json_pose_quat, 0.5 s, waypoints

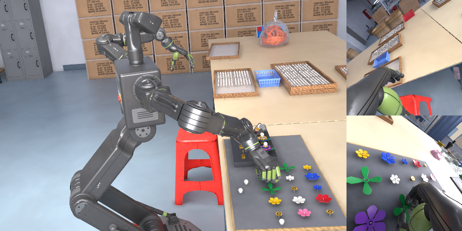R 406 -457 9, -1 0 -100, 48 -87 0, 8, tips 18 30 107, 18 63 108, 6 43 74, -10 40 66, -21 39 59. L 314 456 254, 0 0 -100, -100 0 0, 96, tips 15 12 123, 21 -106 124, 4 -106 125, -13 -107 122, -28 -104 102. Base. Camera -154 -1725 815, 17 92 -35, 97 -21 -9
{"right": {"position": [0.406, -0.457, 0.009], "rotation": [0.002, -0.968, -0.250, 0.002], "gripper": 0.008, "thumb": [0.018, 0.030, 0.107], "index": [0.018, 0.063, 0.108], "middle": [0.006, 0.043, 0.074], "ring": [-0.010, 0.040, 0.066], "little": [-0.021, 0.039, 0.059]}, "left": {"position": [0.314, 0.456, 0.254], "rotation": [0.000, 0.707, -0.707, 0.000], "gripper": 0.096, "thumb": [0.015, 0.012, 0.123], "index": [0.021, -0.106, 0.124], "middle": [0.004, -0.106, 0.125], "ring": [-0.013, -0.107, 0.122], "little": [-0.028, -0.104, 0.102]}, "base": [0.000, 0.000, 0.000]}

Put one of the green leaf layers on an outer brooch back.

{"right": {"position": [0.406, -0.458, 0.009], "gripper": 0.000, "thumb": [0.018, 0.035, 0.106], "index": [0.019, 0.054, 0.108], "middle": [0.006, 0.043, 0.075], "ring": [-0.010, 0.040, 0.065], "little": [-0.021, 0.040, 0.059]}, "left": {"position": [0.314, 0.455, 0.253]}}
